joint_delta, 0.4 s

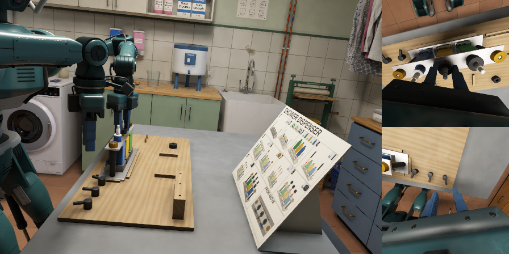R joints 115 69 -108 117 -80 91 22, 390 -306 184, 0 -1 -100, 42 -91 1, 35. L joints 102 14 -102 98 -80 80 -123, 410 -6 136, 0 0 -100, 43 90 0, 33. Torso joints 422. Base. Camera 590 -981 426, 5 96 -26, 99 -2 10

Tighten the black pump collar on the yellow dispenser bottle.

L500501500501499500493515 B500500500
